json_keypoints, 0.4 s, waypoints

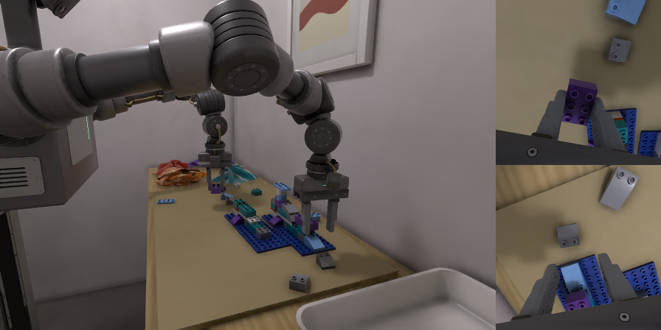R 640 -267 96, -1 1 -100, -99 10 1, 50. L 491 128 98, -1 0 -100, 97 -26 -1, 30. Base. Camera 302 -756 361, 32 92 -20, 94 -33 -1
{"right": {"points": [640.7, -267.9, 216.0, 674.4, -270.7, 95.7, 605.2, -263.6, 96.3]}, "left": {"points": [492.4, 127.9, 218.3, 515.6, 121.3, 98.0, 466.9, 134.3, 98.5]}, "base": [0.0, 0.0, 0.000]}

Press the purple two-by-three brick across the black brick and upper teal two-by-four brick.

{"right": {"points": [647.1, -291.5, 179.3, 681.7, -294.6, 59.3, 612.5, -287.2, 59.4]}, "left": {"points": [538.8, 37.8, 227.3, 548.6, 37.7, 107.3, 528.6, 36.6, 107.3]}}
